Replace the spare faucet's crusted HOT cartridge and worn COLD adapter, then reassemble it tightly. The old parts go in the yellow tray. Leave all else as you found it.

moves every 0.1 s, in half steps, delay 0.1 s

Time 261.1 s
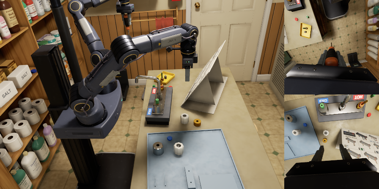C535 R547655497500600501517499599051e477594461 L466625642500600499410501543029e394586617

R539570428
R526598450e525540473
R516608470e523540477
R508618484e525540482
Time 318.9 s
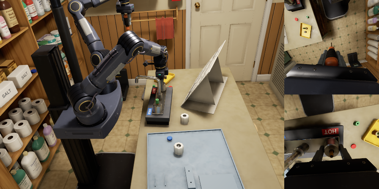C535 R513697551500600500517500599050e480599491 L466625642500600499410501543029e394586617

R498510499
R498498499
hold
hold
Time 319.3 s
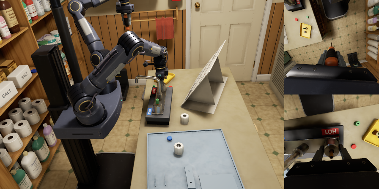C535 R513697551501600500517500599050e480599491 L466625642500600499410501543029e394586617

hold
hold
hold
R498498499500500500513
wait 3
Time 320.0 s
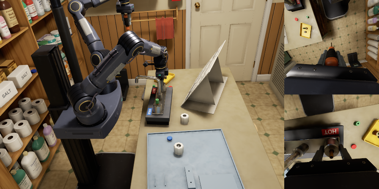C535 R513697551500600500517500599058e480599491 L466625642500600499410501543029e394586617

R499494497
R498470496
R497442498
R496422500
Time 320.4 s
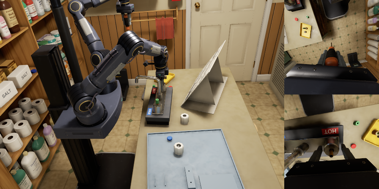C535 R513693551501600500517500599063e478597490 L466625642500600499410501543029e394586617

R495418504
R487438529
R475466557
R465502584
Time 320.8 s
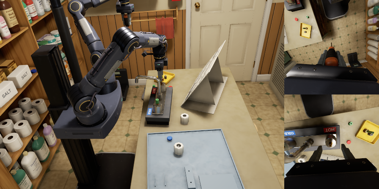C535 R512679555500600500517500599063e474593492 L466625642500600499410501543029e394586617

R461528596
R463556592
R466576580500500500500e509556573
R475592557
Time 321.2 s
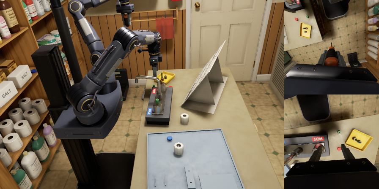C535 R505687573500600499517501599063e474602508 L466625642500600499410501543029e394586617

R482600541
R492588521
R495564509
R497532501
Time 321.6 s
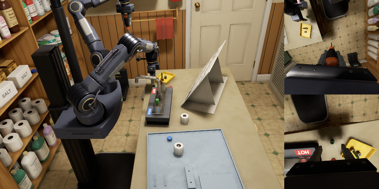C535 R502705581500600499517501599063e476612516 L466625642500600499410501543029e394586617

R497510498
hold
hold
R499518497500500500471
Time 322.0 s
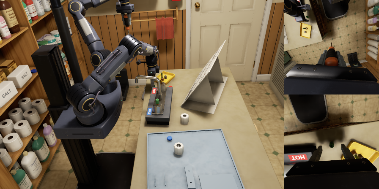C535 R501708581500600500517500599063e477612517 L466625642500600499410501543029e394586617

R499536497
R499542497
R498530499
R498518499
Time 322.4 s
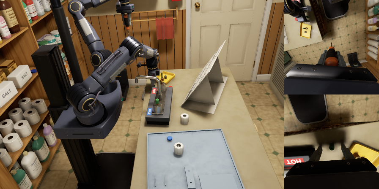C535 R502715581500600499517501599057e478616519 L466625642500600499410501543029e394586617

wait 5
R497498498500500500466
hold
hold
hold
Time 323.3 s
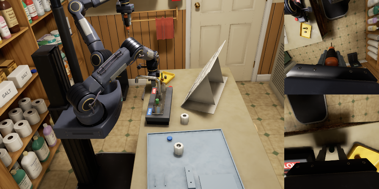C535 R501716581500600499517501599034e478617519 L466625642500600499410501543029e394586617

hold
hold
hold
hold
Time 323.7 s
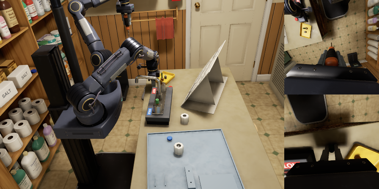C535 R501716581500600499517501599017e478617519 L466625642500600499410501543029e394586617

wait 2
R499470497
R500440496
R504406486
R507396474e494446456
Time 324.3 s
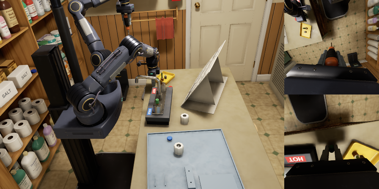C535 R502706580500600500517500599017e476611516 L466625642500600499410501543029e394586617

R514394457
R519402441
R527412425
R530426415
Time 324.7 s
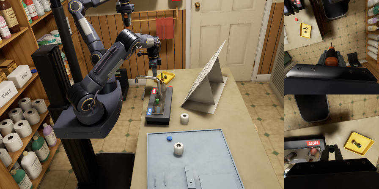C535 R506686569500600500517500599017e475599503 L466625642500600499410501543029e394586617

R532450409
R532468409500500500500
R522498434
R511516462
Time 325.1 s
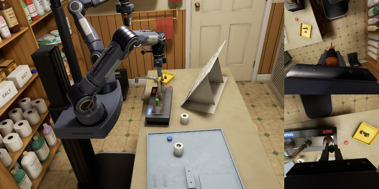C535 R513679553500600500517500599017e475593490 L466625642500600499410501543029e394586617

R502518485
R499506495
hold
hold
hold
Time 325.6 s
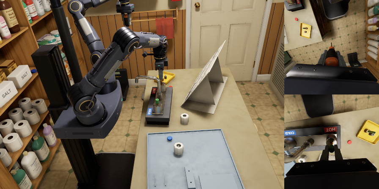C535 R513681551500600500517500599017e475593489 L466625642500600499410501543029e394586617

hold
R498502499
R498504499
R498506499
R498508499
R498510499
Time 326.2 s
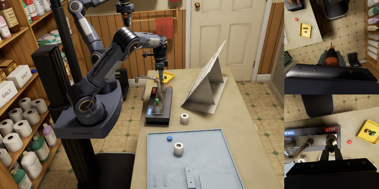C535 R513683551500600500517500599017e476594489 L466625642500600499410501543029e394586617

R497512498
R497516498
R498498499
hold
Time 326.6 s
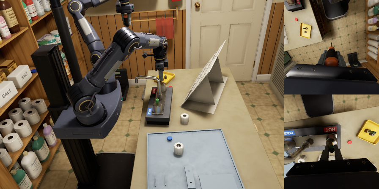C535 R513683551500600500517500599017e476594489 L466625642500600499410501543029e394586617

hold
hold
hold
hold
R498500496
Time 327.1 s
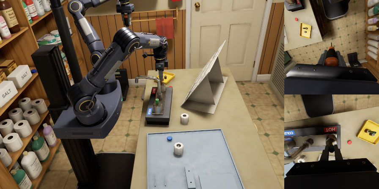C535 R513683551500600500517500599017e476594489 L466625642500600499410501543029e394586617

R498502496
R497506498
hold
R497508498
hold
R497506498
R498506499
hold
R497506498
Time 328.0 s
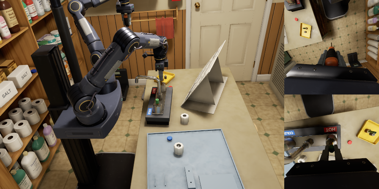C535 R513683551500600500517500599017e476594489 L466625642500600499410501543029e394586617

R498506496
hold
R495506497
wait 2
R494506499
R493506500
R495506501
R497506501
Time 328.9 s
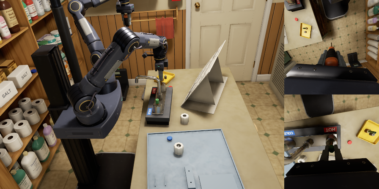C535 R513683551500600500517500599017e475594489 L466625642500600499410501543029e394586617

R500506500
hold
R503506499
R504506498
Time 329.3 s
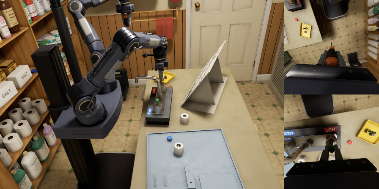C535 R513683551500600500517500599017e476594490 L466625642500600499410501543029e394586617

R503506495
R501506491
hold
R496506491
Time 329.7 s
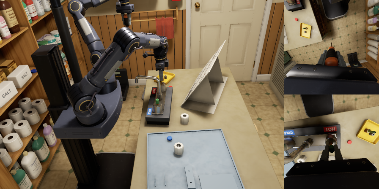C535 R514683551500600500517500599017e476594489 L466625642500600499410501543029e394586617

R496506491
R494506491
R492506493
R490506497
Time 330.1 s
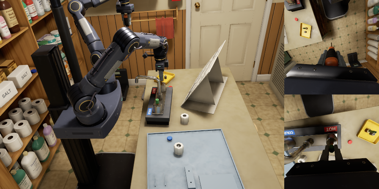C535 R514683550500600500517500599017e475593488 L466625642500600499410501543029e394586617

R491506499
R490506501
R492506502
R493506503
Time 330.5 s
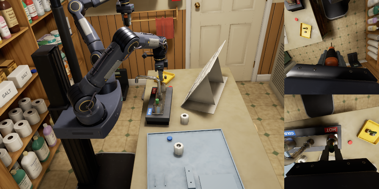C535 R512684551500600500517500599017e475593489 L466625642500600499410501543029e394586617

R498502499
R498502496
R498504496
R498506496
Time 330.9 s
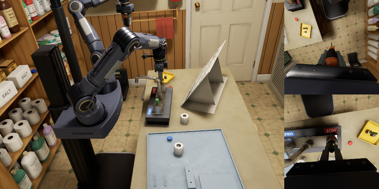C535 R512684551500600500517500599017e475594489 L466625642500600499410501543029e394586617

R499508497
R499508497
R498508499
R497508498
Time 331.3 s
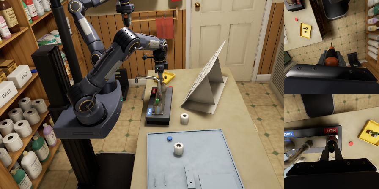C535 R513686551500600500517500599017e476594490 L466625642500600499410501543029e394586617

R497508498
R498508499
R498508499
R498508499
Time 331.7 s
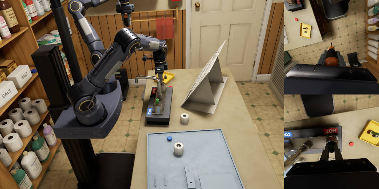C535 R513688551500600500517500599017e476595490 L466625642500600499410501543029e394586617

R498510496
R498512496
hold
R498510496
hold
R498508496
hold
R499498497500500500500
hold
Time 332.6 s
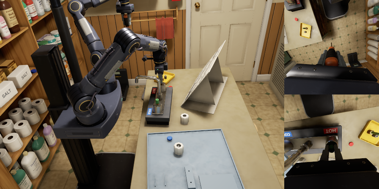C535 R513688551500600500517500599017e476595490 L466625642500600499410501543029e394586617

hold
R498500499
hold
R498500499500500500540
R498500499500500500540
R498500499500500500540
R498500499501500498540
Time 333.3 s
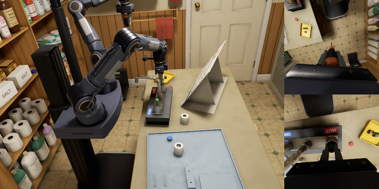C535 R513688551500600500517500599017e476595490 L466625642500600499410501543029e394586617

R498498499501500498540
hold
R497498498
hold
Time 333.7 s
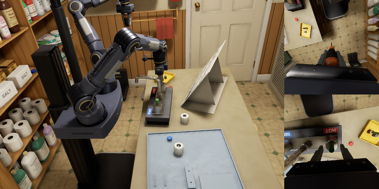C535 R513688551501600500517500599057e476595490 L466625642500600499410501543029e394586617

hold
hold
R498490499
R498468499
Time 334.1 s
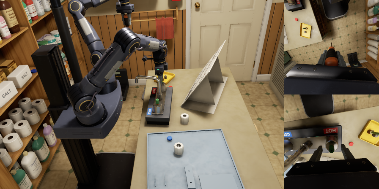C535 R513687551501600500517500599062e476594490 L466625642500600499410501543029e394586617

R499452495
R503450483
R512462465
R526480438
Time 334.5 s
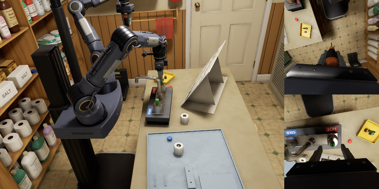C535 R514678548501600500517500599062e473591486 L466625642500600499410501543029e394586617

R535498416
R539512404
R538520402
R538526406
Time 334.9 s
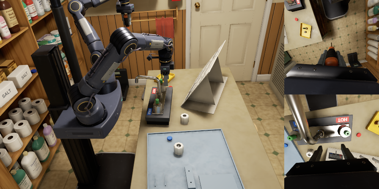C535 R522680530501600500517499599062e474590475 L466625642500600499410501543029e394586617

R538530406499500502500e513516447
R538536406
R539540404
R535544411
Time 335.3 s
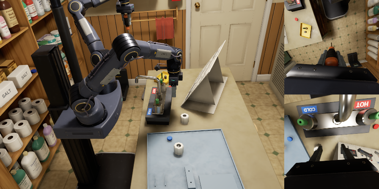C535 R530687511500600500517500599062e477594465 L466625642500600499410501543029e394586617

R535550411
R532556416
R528556430
R516552454
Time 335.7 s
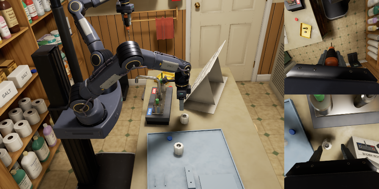C535 R537699495500600500517500599062e481600458 L466625642500600499410501543029e394586617

R507538476
R502520492
R499504497
hold
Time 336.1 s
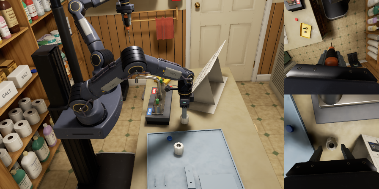C535 R539704492500600500517500599062e483602458 L466625642500600499410501543029e394586617

hold
R498522499
R499542497
R499550497
R498536499
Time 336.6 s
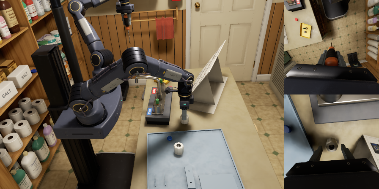C535 R539709492500600500517500599062e485606458 L466625642500600499410501543029e394586617

R497520498
R497506498
hold
hold
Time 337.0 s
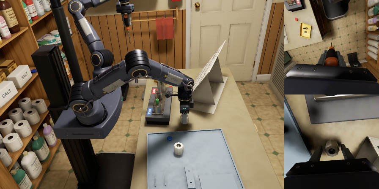C535 R539713492500600500517500599062e486607459 L466625642500600499410501543029e394586617

R498500499500500500460
R498500499500500500460
R498498499500500500460
R498498499
R498498499501500498460
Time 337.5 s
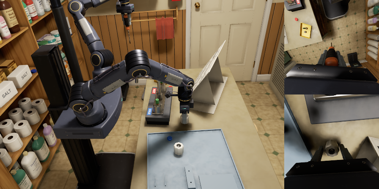C535 R539713492500600500517500599046e486607459 L466625642500600499410501543029e394586617

R498500499501500498490
R498498499500500500490
R498500499500500500490
hold
